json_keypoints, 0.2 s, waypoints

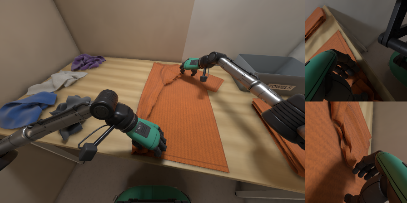R 783 -235 25, 52 -20 -83, 44 90 6, 44, tips 15 17 125, 21 76 126, 4 77 126, -12 77 122, -28 79 109. L 303 15 23, 0 -1 -100, 31 95 -1, 45, tips 15 -17 124, 21 -77 125, 4 -76 125, -13 -77 122, -28 -79 109. Base. Head 0 34. Camera 188 0 402, 67 0 -74, 0 -100 0
{"right": {"points": [720.7, -211.5, 125.2, 769.0, -263.9, 23.4, 797.3, -206.4, 27.5], "thumb": [15.2, 17.3, 124.5], "index": [20.8, 76.3, 125.8], "middle": [3.7, 76.9, 125.6], "ring": [-12.5, 76.9, 121.7], "little": [-27.9, 78.8, 108.8]}, "left": {"points": [302.3, 16.7, 142.8, 312.5, 45.8, 22.4, 292.5, -15.8, 23.2], "thumb": [15.3, -16.7, 124.3], "index": [20.8, -76.7, 125.2], "middle": [3.9, -76.2, 125.4], "ring": [-12.6, -77.0, 121.9], "little": [-27.7, -78.6, 109.0]}, "base": [0.0, 0.0, 0.000], "head": [-0.002, 0.602]}

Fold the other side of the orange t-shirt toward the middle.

{"right": {"points": [721.1, -212.4, 124.8, 769.3, -264.7, 23.0, 797.6, -207.2, 27.1], "thumb": [15.4, 17.4, 124.6], "middle": [4.2, 77.2, 125.2], "ring": [-12.1, 76.6, 121.7], "little": [-27.8, 78.9, 108.8]}, "left": {"points": [302.2, 15.6, 143.5, 312.3, 44.0, 23.0, 292.6, -16.5, 24.0], "thumb": [15.2, -17.1, 124.3], "index": [20.8, -77.3, 125.2], "middle": [3.8, -76.1, 125.4], "ring": [-12.6, -76.4, 121.8], "little": [-28.0, -78.6, 109.3]}, "base": [0.0, 0.1, 0.001]}
